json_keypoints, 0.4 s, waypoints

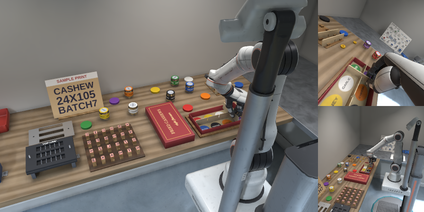R 419 -201 52, 0 -6 -100, 0 -100 6, 0, tips 21 58 176, 34 76 178, 9 76 177, -14 60 80, -31 60 72. Camera -435 537 914, 74 -29 -61, -35 -93 1
{"arm": {"points": [419.3, -193.9, 172.0, 419.3, -191.2, 51.7, 419.2, -211.1, 52.9], "thumb": [21.3, 58.0, 175.9], "index": [33.9, 75.6, 177.8], "middle": [9.0, 76.4, 177.1], "ring": [-14.3, 60.1, 79.6], "little": [-31.3, 59.7, 72.0]}}

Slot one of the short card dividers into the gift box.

{"arm": {"points": [418.9, -193.0, 158.5, 420.1, -190.2, 38.1, 420.1, -210.2, 39.3], "thumb": [24.2, 79.8, 167.5], "index": [30.9, 64.1, 173.1], "middle": [7.6, 65.7, 172.1], "ring": [-14.6, 60.4, 79.4], "little": [-30.7, 59.7, 71.8]}}
